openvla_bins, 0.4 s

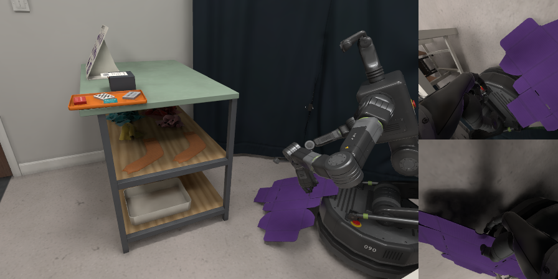R 622 253 1671, -63 68 -37, 61 73 30, 27, tips 15 26 124, 23 68 125, 6 69 125, -10 41 65, -21 39 59. L 502 208 1228, 70 25 67, 2 -94 33, 39, tips 15 -9 116, 15 -84 117, 6 -43 74, -10 -40 66, -21 -39 60. Base. Camera 1148, 2 -90 -44

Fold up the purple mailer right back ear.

128 128 128 128 128 128 47 127 125 130 128 126 130 128 126 130 128 128 130 128 128 129 128 128 128 128 128 128 105 128 128 128 128 128 128 128 128 128 128 128 128 128 128 128 128 128 128
